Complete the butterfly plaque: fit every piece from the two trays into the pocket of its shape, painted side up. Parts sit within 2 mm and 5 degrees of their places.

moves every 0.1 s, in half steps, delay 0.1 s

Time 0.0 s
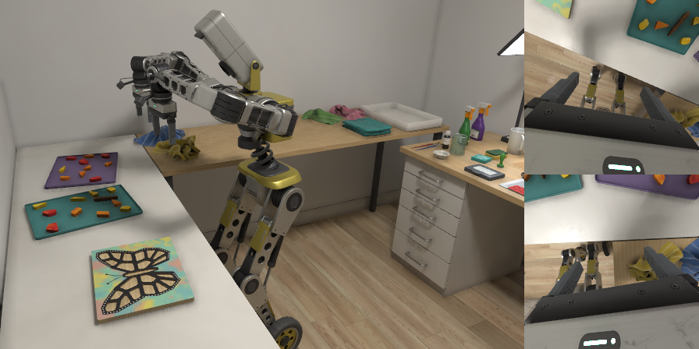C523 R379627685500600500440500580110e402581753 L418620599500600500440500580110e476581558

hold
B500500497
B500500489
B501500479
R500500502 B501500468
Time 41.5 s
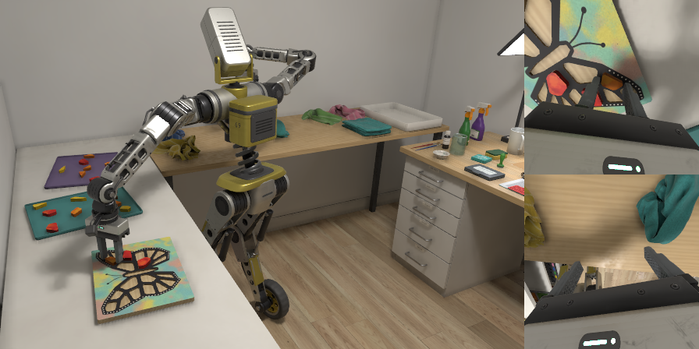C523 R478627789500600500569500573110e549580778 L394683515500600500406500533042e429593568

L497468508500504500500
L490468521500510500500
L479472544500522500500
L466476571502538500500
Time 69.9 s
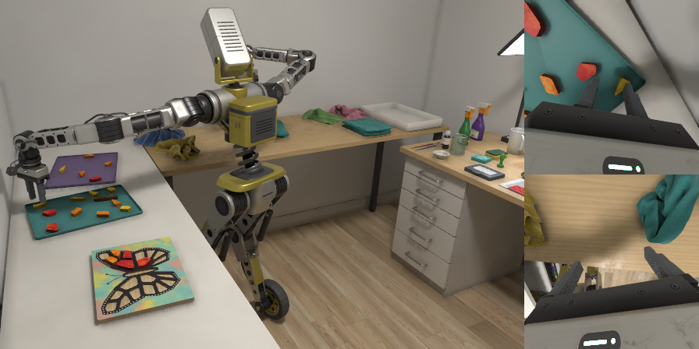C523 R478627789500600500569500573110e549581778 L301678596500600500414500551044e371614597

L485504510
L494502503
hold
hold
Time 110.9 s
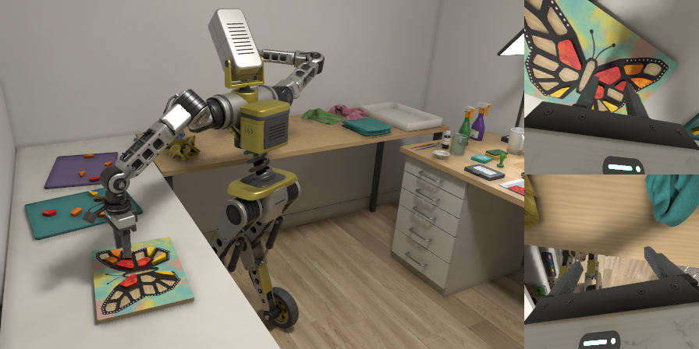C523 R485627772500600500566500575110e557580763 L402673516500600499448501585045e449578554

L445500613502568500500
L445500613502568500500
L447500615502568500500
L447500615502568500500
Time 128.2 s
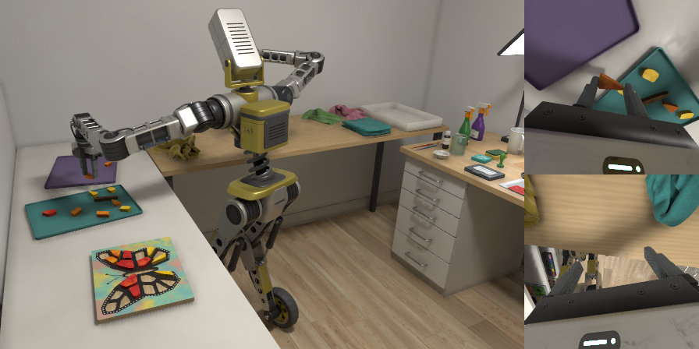C523 R485627772500600500566500575110e557580763 L336673635499600500595501467045e384618580

L574502396500434498500
L574500398500434498500
L572500397500432498500
L572500395500432498500
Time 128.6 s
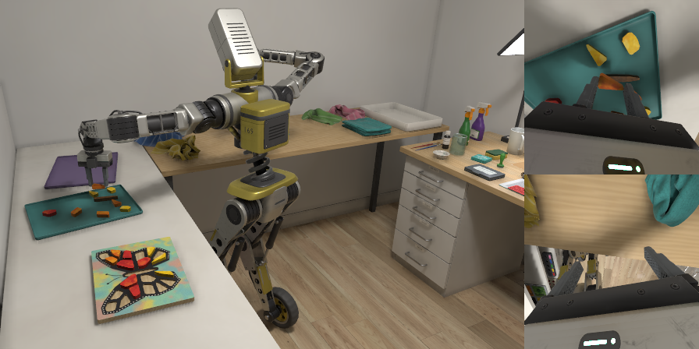C523 R485627772500600500566500575110e557580763 L353674613499600499599501517045e400594564

L572500395502434498500
L572500397500436498500
L572500397500436500500
L572500397500434500500
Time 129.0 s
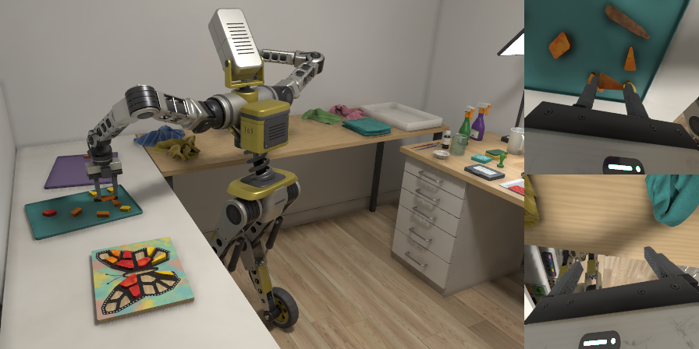C523 R485627772500600500566500575110e557580763 L369674590500600500579500562045e418575560

L570500397500434498500
L570500397500436498500
L572500397500436500500
L572500397498436500500
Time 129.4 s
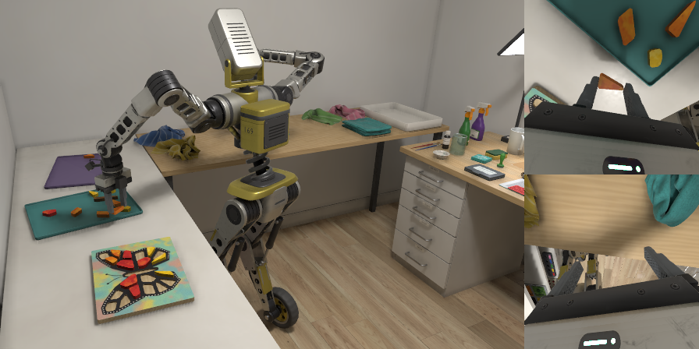C523 R485627772500600500566500575110e557580763 L385674568500600501540500592045e435567560

L570500397498436498500
L570500399500434498500e552492504
L572500399500434500500e519478514
L572500397498436500500e492472519
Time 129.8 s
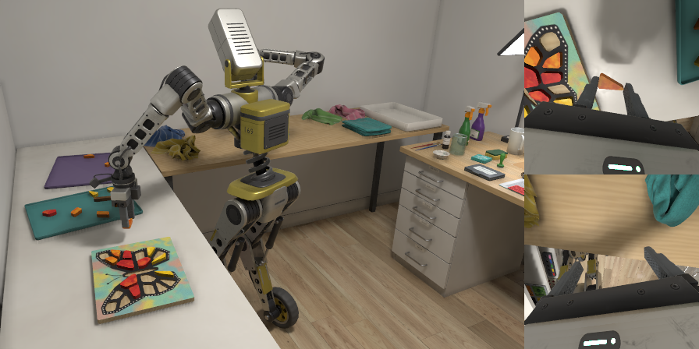C523 R485627772500600500566500575110e557580763 L401674546500600501491499600045e445564562

L572498395498436500500e493488509
L570500395500436500500e507508495
L572500395500436500500
L572502399500436498500
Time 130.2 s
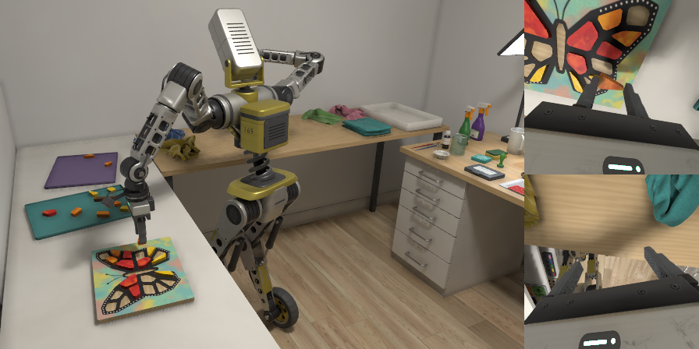C523 R485627772500600500566500575110e557580763 L417674523499600501445499583045e447565561

L572508399498436498500
L570514399498436498500
L565518407500440500500e523564470
L556520418500448500500e531572473
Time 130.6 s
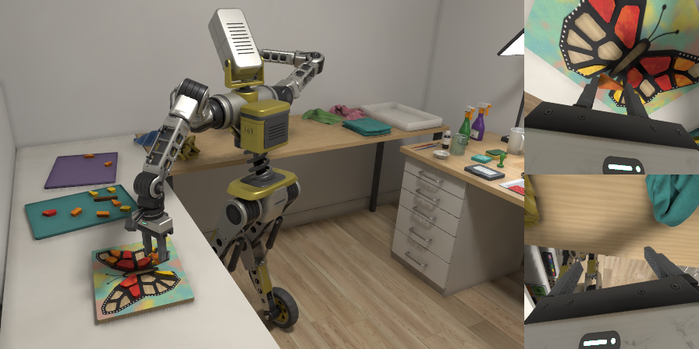C523 R485627772500600500566500575110e557580763 L432676502500600501413499548045e452577555

L541518440498462500500e526560481
L526514463498476498500e521546488
L512508481498488498500
hold
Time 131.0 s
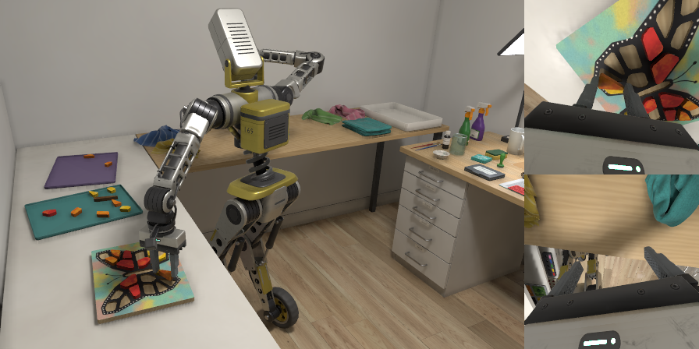C523 R485627772500600500566500575110e557580763 L439679493500600500404500529045e457588552

hold
hold
L500504500
L500508500
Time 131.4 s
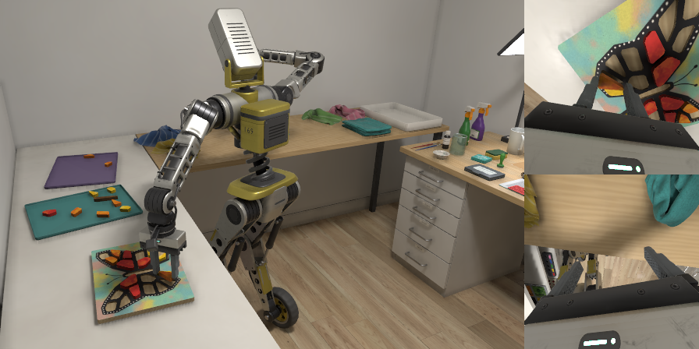C523 R485627772500600500566500575110e557580763 L439679493500600500404500529045e457588552

L500512500
L498514500
L500512500
L500510500
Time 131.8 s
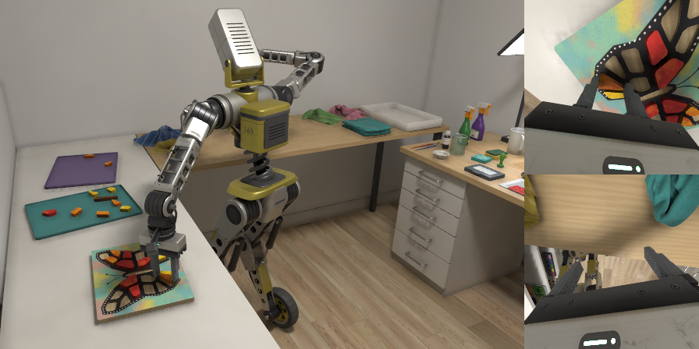C523 R485627772500600500566500575110e557580763 L438682493500600500404500529045e457590551

L500506500
L500504500
hold
hold
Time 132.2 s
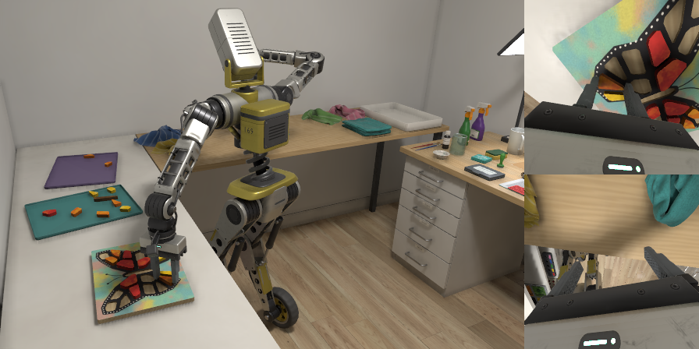C523 R485627772500600500566500575110e557580763 L439683493500600500404500529045e457590551

hold
L500500502500500500514
L500500500500500500506
L500500500
hold
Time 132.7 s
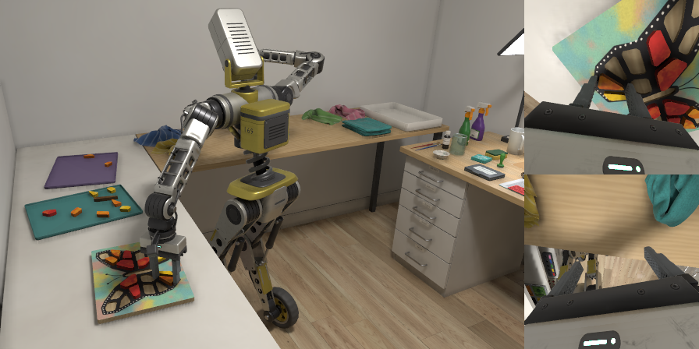C523 R485627772500600500566500575110e557580763 L439683493500600500404500529051e457590551

L500492500
L500476500
L493468505500502500500
L482468514500504500500
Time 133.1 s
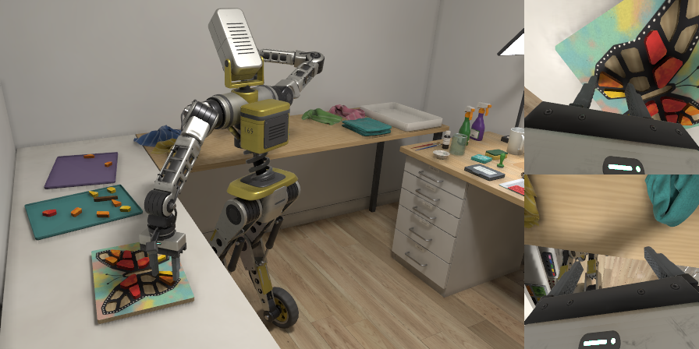C523 R485627772500600500566500575110e557580763 L438679493500600500405500530051e457587552

L460474530500508500500
L438476547500514500500e476452513
L418482563502518500500e464450516
L407490574502522500500e456456515
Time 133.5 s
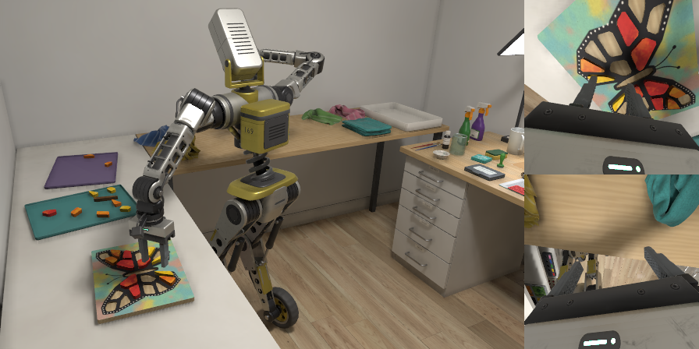C523 R485628772500600500566500575110e557580763 L425674503500600500408500539051e452577555

L401496577500522500500e452462515
L399498577500522500500e448470512
L399500577502522502500e444478512
L401500577502522502500
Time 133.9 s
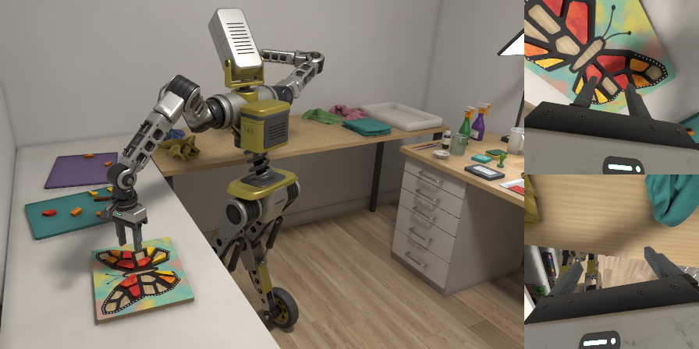C523 R485627772500600500566500575110e557580763 L403673519500600500416500554051e440570558

L401500577500522500500
L399500577500522500500
L399500577502522500500
L401500577502524500500
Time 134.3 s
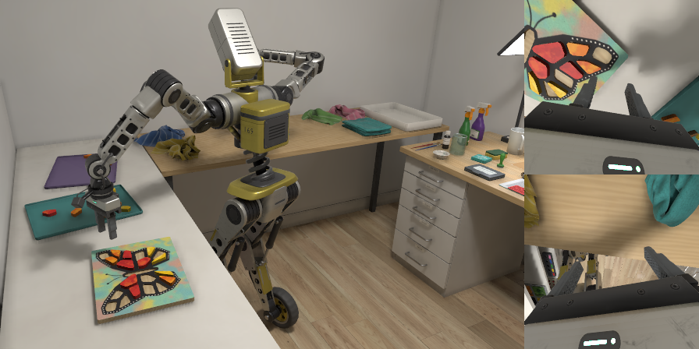C523 R485627772500600500566500575110e557580763 L381673536501600500426500567051e427569561

L401500577500524502500
L399500577500522502500e435514519
L399500577500522500500
L401500577500522500500
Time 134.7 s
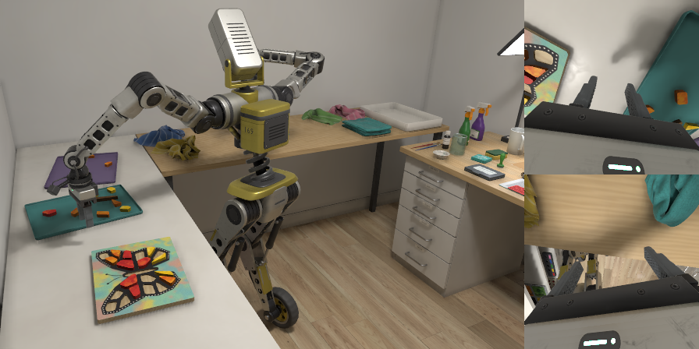C523 R485628772500600500566500575110e557581763 L359673553501600500439501579051e413572564

L401500577500522502500
L401502577500522502500
L399506577502522500500
L401512577502522500500
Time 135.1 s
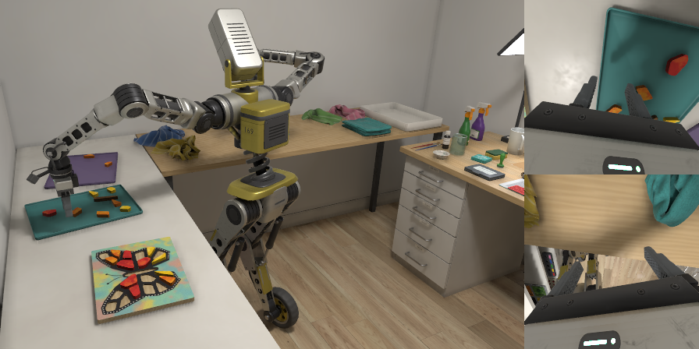C523 R485627772500600500566500575110e557580763 L337674570501600500453500588051e400584567

L407518572500522502500
L416520563500520502500
L430518550500514502500e466650532
L452516533500508502500e471606541
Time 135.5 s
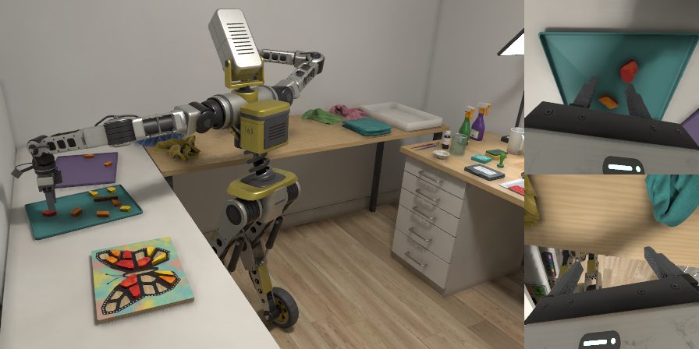C523 R485627772500600500566500575110e557580763 L319678582501600500465500594051e390613572

L469506525500506502500
L487502511500504502500
hold
hold
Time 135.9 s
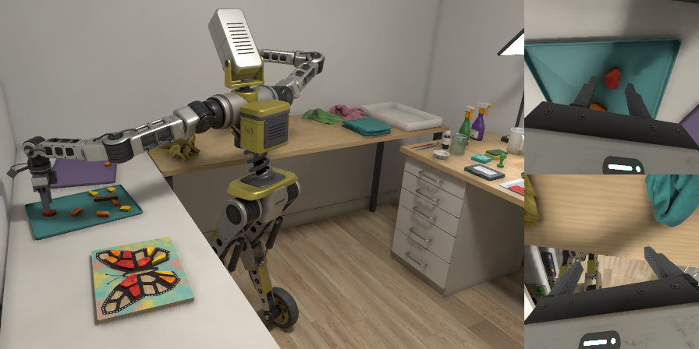C523 R485627772500600500566500575110e557580763 L316679586500600500468500595051e387620576

hold
L500508502500500500495
L500516502
L500522500500500500495
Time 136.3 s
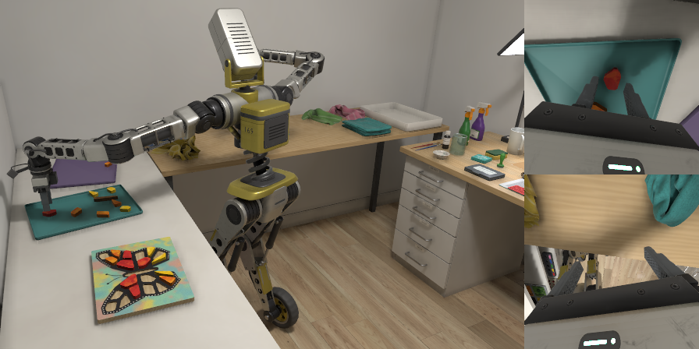C523 R485627772500600500566500575110e557580763 L316681586500600500468500595046e387621577

L500522500
L500518500
L500510500
L500504500
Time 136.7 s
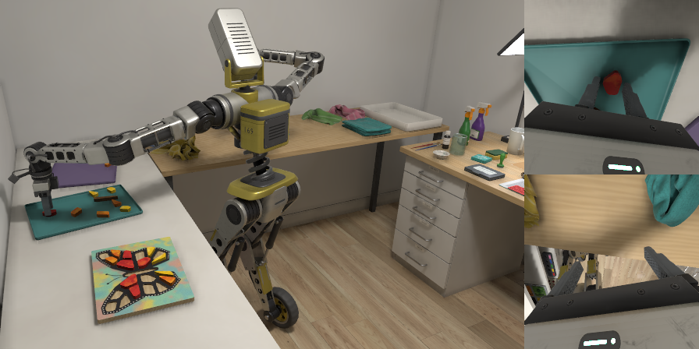C523 R485627772500600500566500575110e557580763 L316685586500600500468500595041e387622577

L500502500500500500495
hold
L500500500500500500495
hold
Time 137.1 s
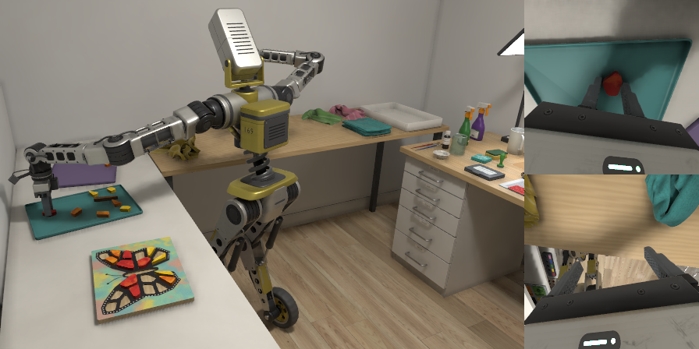C523 R485627772500600500566500575110e557580763 L316685586500600500468500595031e387623577

L500498500500500500495
hold
L500496500500500502495
L500482500
L502468498
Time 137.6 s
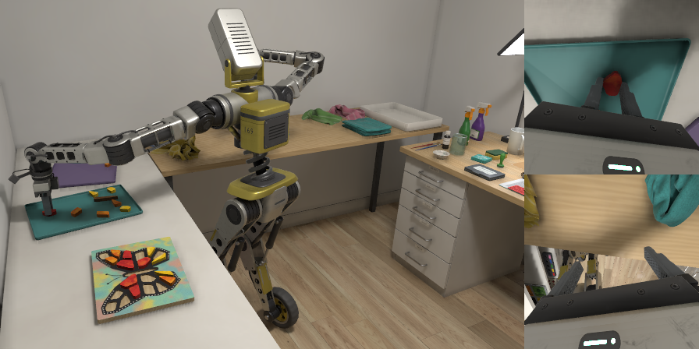C523 R485627772500600500566500575110e557580763 L316683586499600500468500595030e387621576

L511462491500502500500
L525464479500504498500
L540470466500510498500
L553478458500512500500e529366471
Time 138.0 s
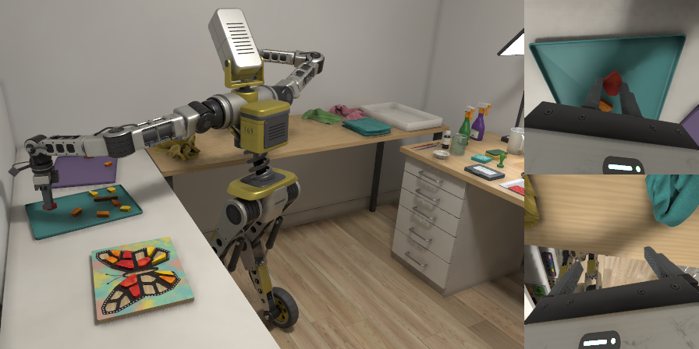C523 R485627772500600500566500575110e557580763 L321676581500600500472500596030e391608570

L566484447500514500500
L578488432502516500500
L587494425500516498500
L589498424500518498500
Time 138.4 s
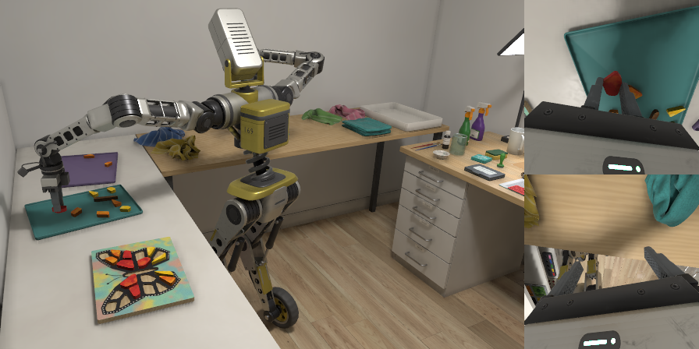C523 R485627772500600500566500575110e557580763 L337673568499600500483500599030e400584567

L589500424500520498500
L591500424500518498500
L591500424500518500500
L589500424500520500500
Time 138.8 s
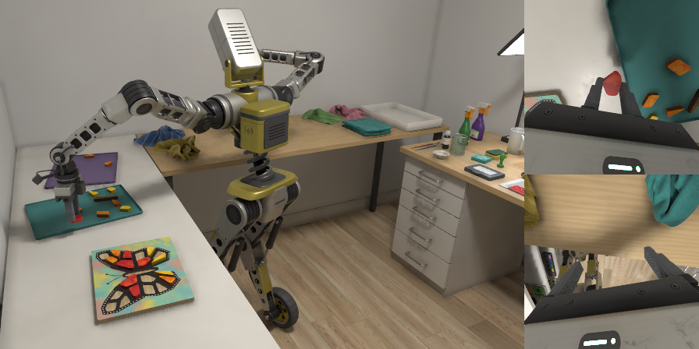C523 R485627772500600500566500575110e557580763 L357673552499600500498500600030e414575562

L589500424498520498500
L589502426498520498500e558488484
L589500426500520500500e560494485
L589500424500518500500
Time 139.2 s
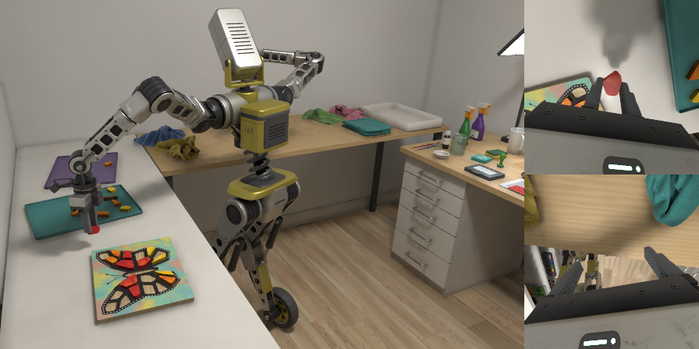C523 R485627772500600500566500575110e557580763 L376673536499600500513500599030e428573558

L589500424500518500500
L589500426498520500500e558508488
L589500426498520498500e551512490
L587500423500520498500e554520488
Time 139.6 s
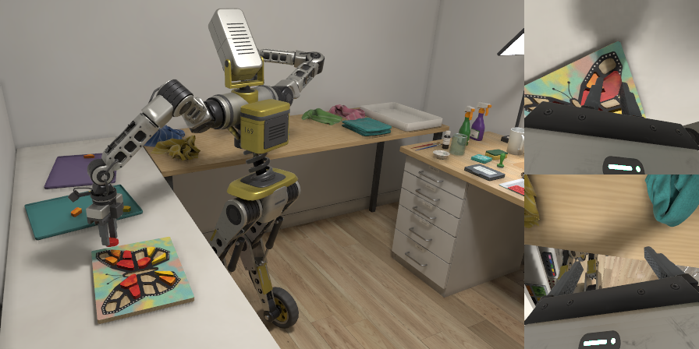C523 R485627772500600500566500575110e557580763 L396673519500600500527500596030e441575555

L589506424500520500500
L589512424498520500500
L585516429498518500500
L573518438500516500500
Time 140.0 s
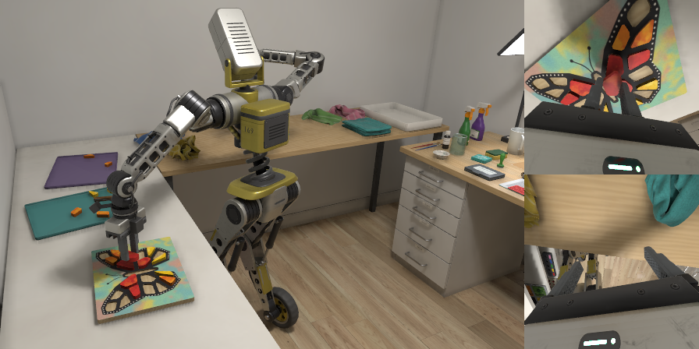C523 R485627772500600500566500575110e557580763 L415676503499600500540500591030e453584552

L558518450500512500500
L538514466498508498500e507526495
L520508482e498510498
L507502495498502500500e500500500
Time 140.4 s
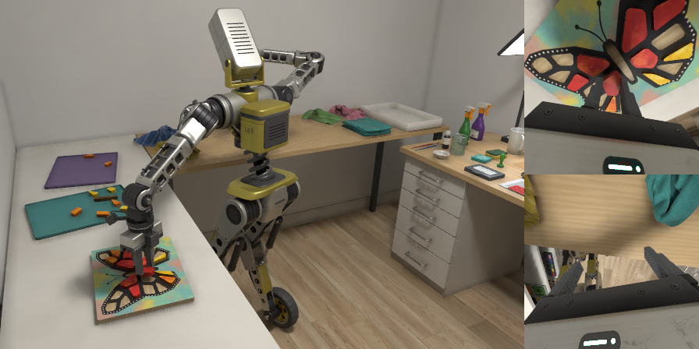C523 R485628772500600500566500575110e557580763 L425679495500600500546500589030e456591551

hold
L500498500500500500500
hold
L498500500
L498504500
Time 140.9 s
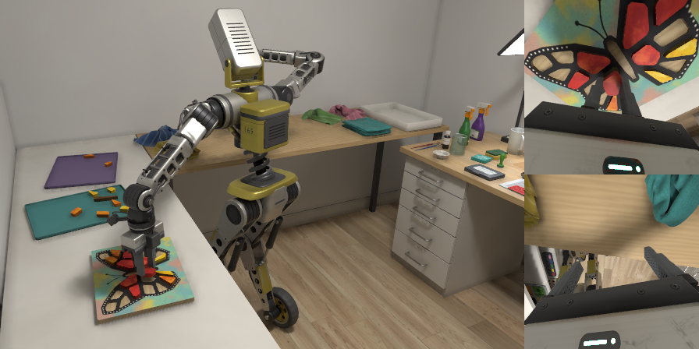C523 R485627772500600500566500575110e557580763 L425679495500600500547500588030e456590551

L498506500
L498510500
L500512500
L500512500
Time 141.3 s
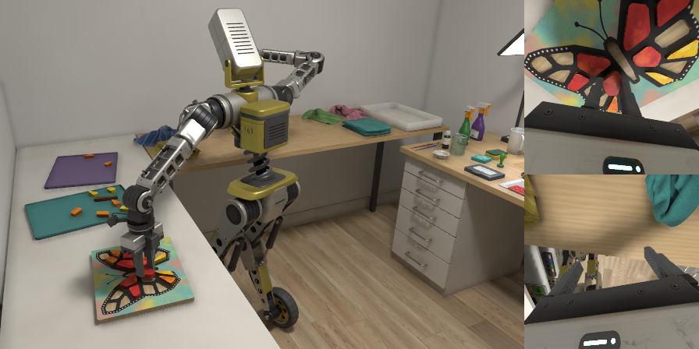C523 R485627772500600500566500575110e557580763 L424680495500600500547500588030e456592551

L500510500
L500506500
L500504500
hold
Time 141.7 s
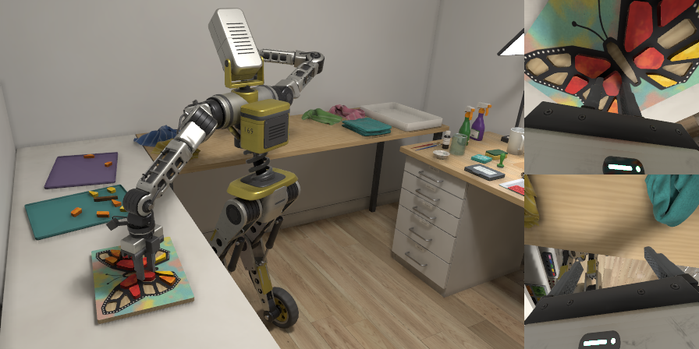C523 R485627772500600500566500575110e557580763 L425682495500600500547500588030e456593551

hold
hold
L502500500500502500500
hold
hold
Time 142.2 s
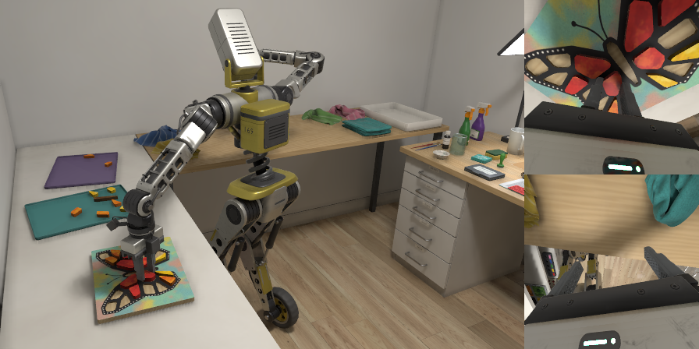C523 R485627772500600500566500575110e557580763 L425682495500600500547500588030e456593551

hold
hold
L500500500500500500514
L500500500500500500503
L500492500500500500495
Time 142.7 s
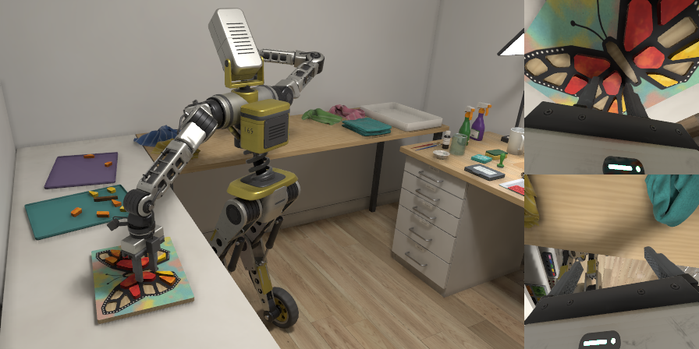C523 R485627772500600500566500575110e557580763 L425682495500600500547500588033e456593551

L500480500
L493472505500502500495
L478472514
L451474527502506500507
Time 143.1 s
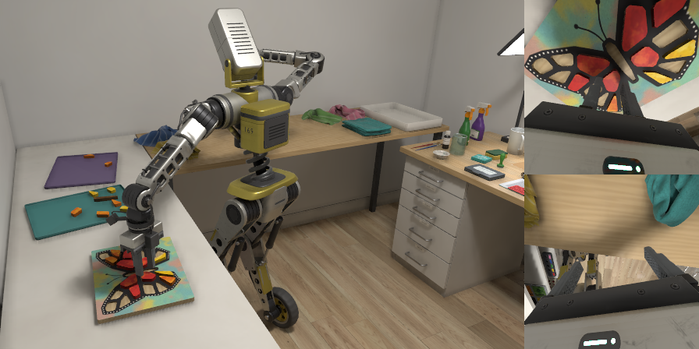C523 R485627772500600500566500575110e557580763 L423677497500600500548500588034e456589551

L425478544502512502500e467468504
L405484560502516502500e457466505
L395492571502516502500e451472505
L393496574502516502500
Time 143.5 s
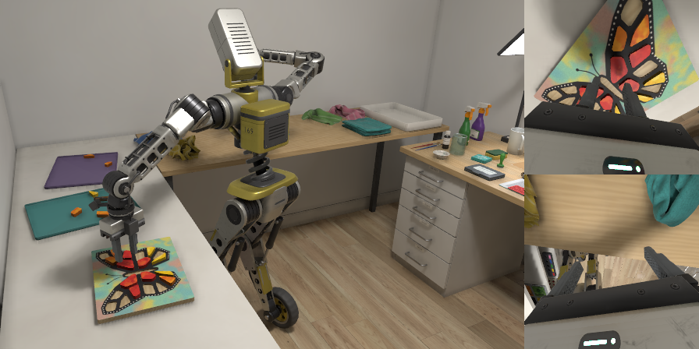C523 R485627772500600500566500575110e557580763 L403673508499600501557500582041e447582553

L395498577502518502500
L397500577502518502500
L400500579502518502500
L406500582502518502500e443496510
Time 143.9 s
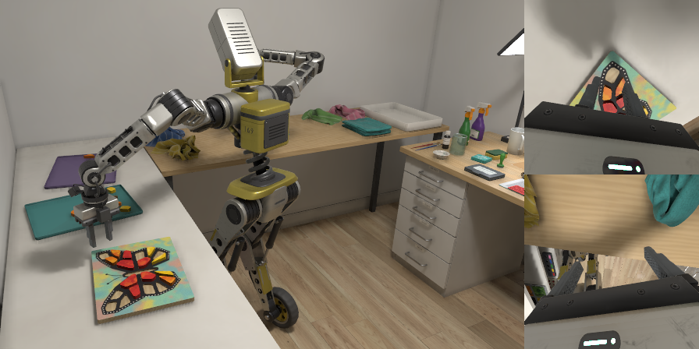C523 R485627772500600500566500575110e557580763 L380673525498600502568500574041e436581553

L412500583502518502500e442498512
L416500583502518502500e446504512
L418500585502518502500e449510510
L424500588504518502500e449514510
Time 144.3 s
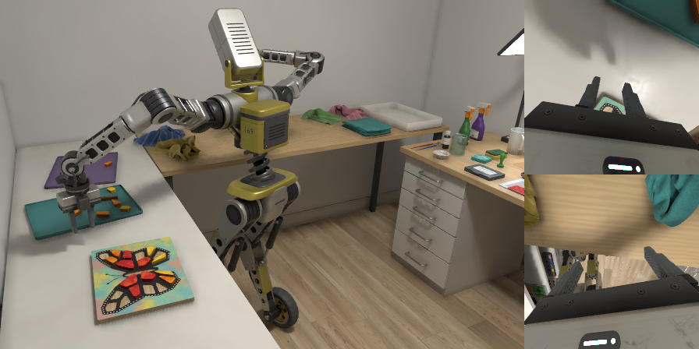C523 R485627772500600500566500575110e557580763 L361673543497600504577500564041e423581556

L428500588504518502500
L431500591502518502500
L435500591502518502500
L439500594502518502500
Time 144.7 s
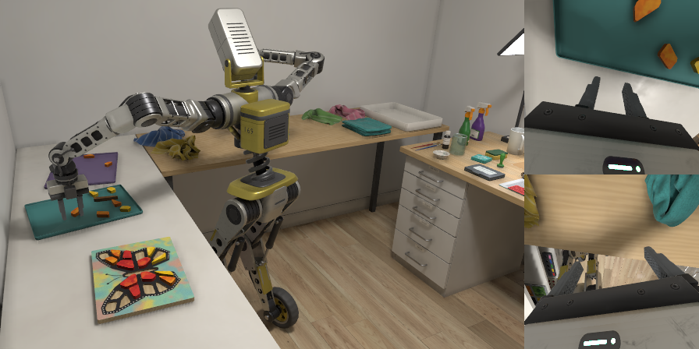C523 R485627772500600500566500575110e557580763 L346673563496600506585500552041e412585559

L443500594502518502500
L447500595502518500500
L451500597504516500500
L455500600504516502500
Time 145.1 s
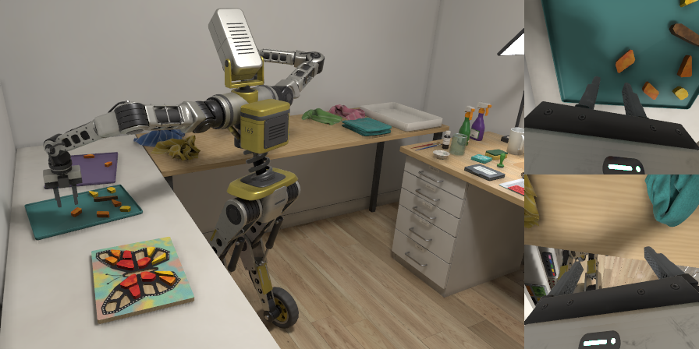C523 R485627772500600500566500575110e557580763 L334673584497600508591499541041e402594563

L460500600502518502500
L464500601502518502500
L466500603502518502500
L472500606502518500500
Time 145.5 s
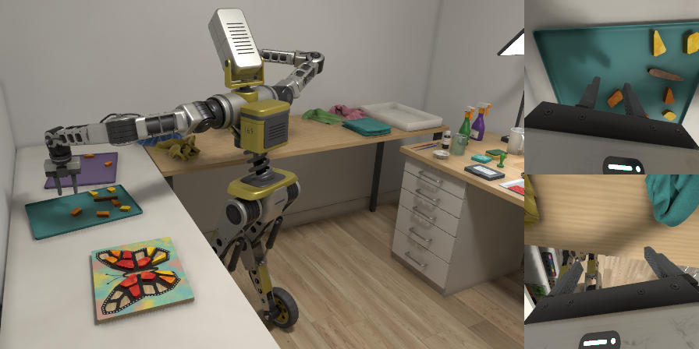C523 R485627772500600500566500575110e557580763 L326673606497599510596500528041e391607569

L476500608502518500500
L480500608504518502500
L484500609504518502500
L489500612502518500500
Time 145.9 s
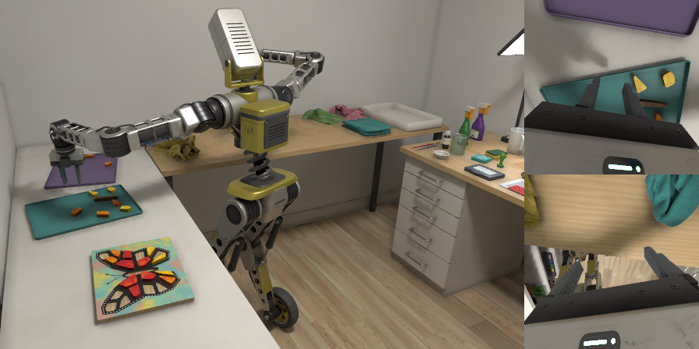C523 R485627772500600500566500575110e557580763 L321673630498599512599500515041e382619583

L493500614502518500500
L497500614502518500500
L501500615502518500500
L505500617502518500500
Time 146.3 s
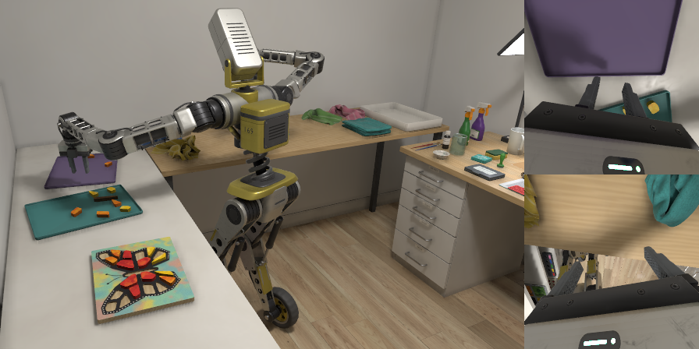C523 R485627772500600500566500575110e557580763 L320673655500599514600499501041e375626601

L509502618502518500500e482502587
L513506620504518502500e486502589
L517512621504516502500
L519518615502516500500
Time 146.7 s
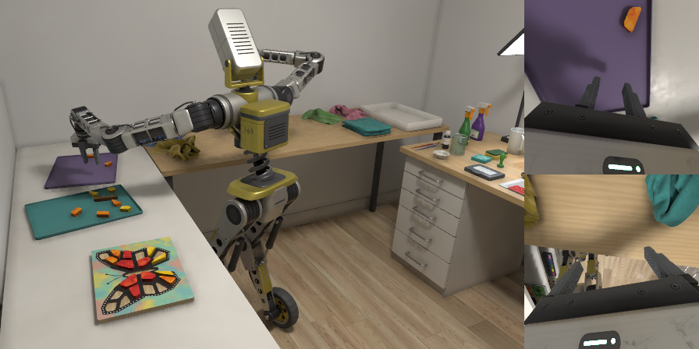C523 R485628772500600500566500575110e557580763 L323675681502599516599500488041e372627621

L520520605502514500500
L517520582502512500500
L512514554502508500500
L507508527
